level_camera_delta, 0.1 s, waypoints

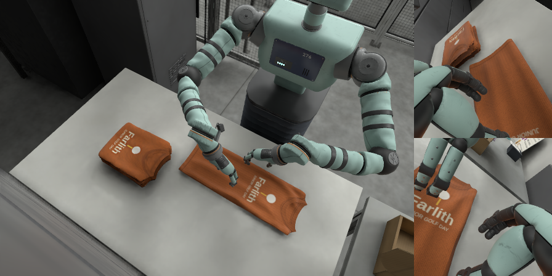R 80 883 407, 3 100 5, 67 2 -74, 56, tips 12 5 105, 18 73 106, 4 74 106. L 199 883 453, 3 100 5, 96 -2 -26, 56, tips 13 -5 104, 18 -74 105, 3 -73 105. Base. Camera 1028, 2 85 53, 100 -2 0

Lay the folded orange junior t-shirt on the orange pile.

R525490490495478502499t500500500i500500500m500500500 L490490530497523504499t500500500i500500500m500501500 B500500500
